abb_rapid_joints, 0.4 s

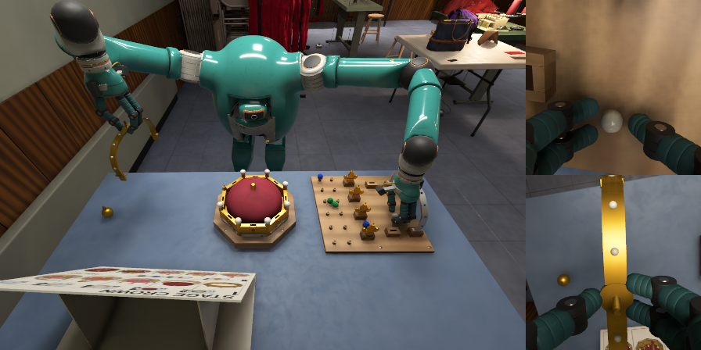R joints 130 79 -72 93 112 -109 -43, 495 -272 1088, 0 0 -100, -1 100 0, 17, tips 0 -17 145, 12 17 146, -12 16 146. L joints 94 96 -80 91 -86 74 -150, 509 498 829, 5 11 -99, -98 -19 -7, 22, tips 0 20 145, 12 -19 146, -12 -19 146. Torso joints 387. Base. Camera 988 157 1421, -71 -10 -70, -12 99 -2
T_ROB_R: MoveAbsJ [129.7,79.1,-71.9,93.1,111.7,-109.4,-42.9], vmax, fine, tool0;
T_ROB_R: g_MoveTo 16.6;
T_ROB_R: Set_thumb [0.0,-16.9,145.0];
T_ROB_R: Set_index [11.5,17.2,146.2];
T_ROB_R: Set_middle [-11.5,16.3,146.2];
T_ROB_L: MoveAbsJ [94.1,95.5,-79.8,91.1,-86.3,74.2,-150.3], vmax, fine, tool0;
T_ROB_L: g_MoveTo 22.2;
T_ROB_L: Set_thumb [0.0,20.1,145.0];
T_ROB_L: Set_index [11.5,-19.1,146.2];
T_ROB_L: Set_middle [-11.5,-19.3,146.1];
Set_torso [386.9];
Set_base [0.0,0.0,0.0];

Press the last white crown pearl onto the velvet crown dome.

T_ROB_R: MoveAbsJ [129.8,79.1,-71.9,93.0,111.6,-109.4,-42.9], vmax, fine, tool0;
T_ROB_R: g_MoveTo 1.6;
T_ROB_R: Set_thumb [0.0,-3.3,139.2];
T_ROB_R: Set_index [11.5,5.8,142.0];
T_ROB_R: Set_middle [-11.5,6.0,142.2];
T_ROB_L: MoveAbsJ [94.0,95.5,-79.9,91.2,-86.3,74.0,-150.3], vmax, fine, tool0;
T_ROB_L: g_MoveTo 12.4;
T_ROB_L: Set_thumb [0.0,14.5,145.0];
T_ROB_L: Set_index [11.5,-13.4,146.2];
T_ROB_L: Set_middle [-11.5,-13.5,146.1];
